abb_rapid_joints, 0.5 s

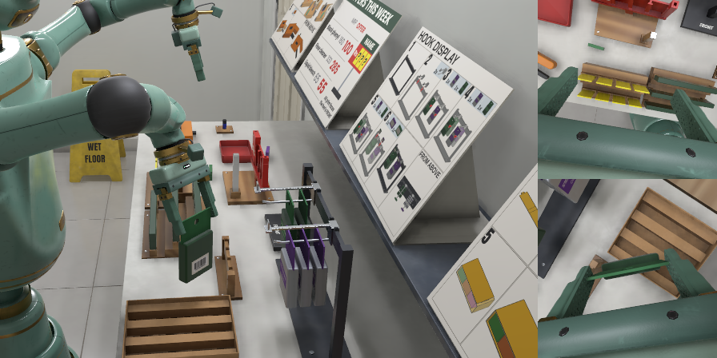R joints 122 29 -119 122 -127 99 -76, 435 -174 231, 30 -30 -91, -70 -71 1, 83. L joints 121 72 -94 104 134 -117 71, 467 402 363, 26 0 -97, 0 -100 0, 110. Torso joints 360. Base. Camera 398 -1288 856, 14 89 -43, 99 -14 4
T_ROB_R: MoveAbsJ [122.0,29.3,-118.9,122.2,-127.4,99.5,-76.3], vmax, fine, tool0;
T_ROB_R: g_MoveTo 83.2;
T_ROB_L: MoveAbsJ [121.2,71.8,-93.9,103.8,133.7,-116.8,71.1], vmax, fine, tool0;
T_ROB_L: g_MoveTo 110.0;
Set_torso [360.4];
Set_base [0.0,0.0,0.0];

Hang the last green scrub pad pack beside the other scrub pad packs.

T_ROB_R: MoveAbsJ [120.4,26.3,-118.1,116.3,-127.4,89.5,-92.2], vmax, fine, tool0;
T_ROB_R: g_MoveTo 79.4;
T_ROB_L: MoveAbsJ [121.1,71.8,-93.9,103.7,133.7,-116.7,71.0], vmax, fine, tool0;
